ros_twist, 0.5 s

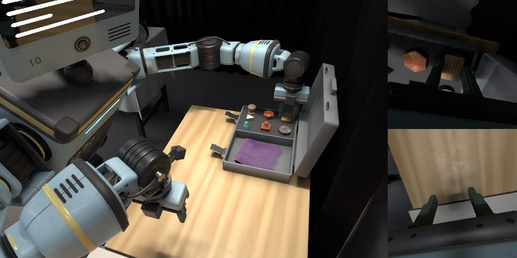R 456 -192 138, 0 19 -98, 100 1 0, 61. L 685 366 53, 0 -1 -100, 100 -1 0, 35. Base. Camera 661 -493 667, -30 72 -63, 94 33 -7

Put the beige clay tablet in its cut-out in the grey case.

right_twist: {linear: {x: 0.000, y: 0.000, z: 0.000}, angular: {x: 0.00, y: 0.00, z: 0.00}}
right_gripper: {position: 0.061}
left_twist: {linear: {x: 0.000, y: 0.001, z: -0.001}, angular: {x: 0.00, y: 0.00, z: 0.02}}
left_gripper: {position: 0.050}
cmd_vel: {linear: {x: 0.000, y: 0.000}, angular: {z: 0.000}}
